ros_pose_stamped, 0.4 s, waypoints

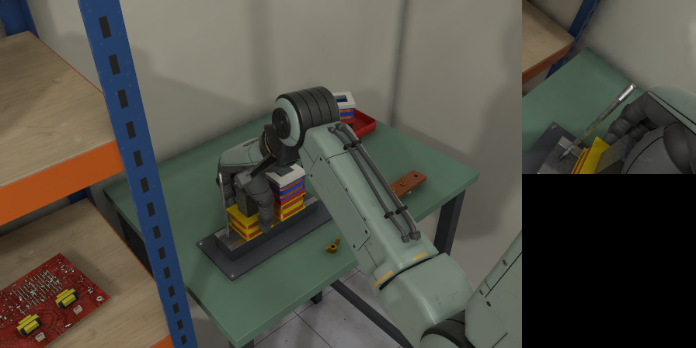R 602 45 867, 0 0 -100, 98 19 0, 63, tips 19 14 148, 27 96 150, 5 97 150, -16 93 145. Base. Camera 2 288 1440, 72 -33 -61, -45 -89 -6
pose: {position: {x: 0.6016, y: 0.0447, z: 0.8666}, orientation: {x: -0.636, y: -0.772, z: -0.001, w: 0.002}}
gripper: {position: 0.0630}
thumb: {thumb_x: 0.0195, thumb_y: 0.0142, thumb_z: 0.1483}
index: {index_x: 0.0272, index_y: 0.0961, index_z: 0.1495}
middle: {middle_x: 0.0048, middle_y: 0.0965, middle_z: 0.1498}
ring: {ring_x: -0.0158, ring_y: 0.0932, ring_z: 0.1448}
base: {forward: 0.0000, left: 0.0000, turn_left: 0.000}

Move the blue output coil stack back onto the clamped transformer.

pose: {position: {x: 0.6013, y: 0.0449, z: 0.8773}, orientation: {x: -0.636, y: -0.772, z: -0.001, w: 0.002}}
gripper: {position: 0.0704}
thumb: {thumb_x: 0.0195, thumb_y: 0.0108, thumb_z: 0.1482}
index: {index_x: 0.0272, index_y: 0.1014, index_z: 0.1497}
middle: {middle_x: 0.0048, middle_y: 0.1013, middle_z: 0.1498}
ring: {ring_x: -0.0159, ring_y: 0.1017, ring_z: 0.1458}
